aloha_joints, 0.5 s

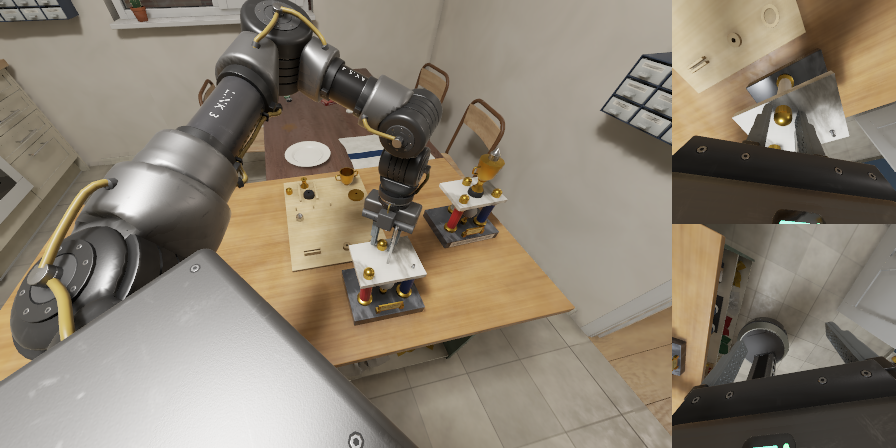R joints 127 40 -129 101 -72 25 146, 527 -353 264, 0 0 -100, 0 -100 0, 110. L joints 109 29 -117 112 -68 16 4, 464 210 161, -12 -3 -99, 22 -98 0, 33. Torso joints 763. Base. Head 41 48. Camera 110 50 637, 51 44 -74, 65 -76 0
[1.898, 0.509, -2.037, 1.957, -1.180, 0.278, 0.063, 0.30, 2.212, 0.690, -2.244, 1.756, -1.254, 0.430, 2.539, 1.00, 0.763, 0.000, 0.000, 0.000, 0.711, 0.834]

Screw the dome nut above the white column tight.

[1.841, 0.631, -1.931, 2.063, -1.175, 0.135, 1.306, 0.25, 2.212, 0.690, -2.245, 1.755, -1.253, 0.430, 2.539, 1.00, 0.763, 0.000, 0.000, 0.000, 0.711, 0.834]
